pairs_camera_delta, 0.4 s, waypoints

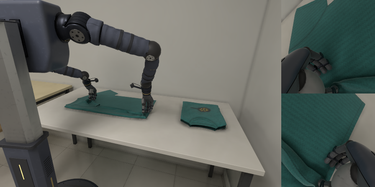R 26 128 1137, -12 99 -2, 27 6 96, 36, tips 15 21 124, 21 73 125, 4 73 126, -12 73 122, -28 75 109. L -416 48 1346, -9 99 9, -29 6 -95, 36, tips 15 -22 124, 21 -72 125, 4 -72 125, -13 -73 122, -28 -75 109. Base. Camera 539, 1 -94 -34

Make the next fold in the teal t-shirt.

R: position x=-29 y=-110 z=+8 rotation rx=+11.3 ry=-4.0 rz=-4.5 grip=+1 thumb thumb_x=+0 thumb_y=+1 thumb_z=+0 index index_x=+0 index_y=-1 index_z=+0 middle middle_x=+0 middle_y=-1 middle_z=+0 ring ring_x=+0 ring_y=-1 ring_z=+0 little little_x=+0 little_y=-1 little_z=+0 | L: position x=-25 y=-100 z=-11 rotation rx=+7.2 ry=-4.4 rz=-3.9 grip=+1 thumb thumb_x=+0 thumb_y=+0 thumb_z=+0 middle middle_x=+0 middle_y=+0 middle_z=+0 little little_x=+0 little_y=+0 little_z=+0
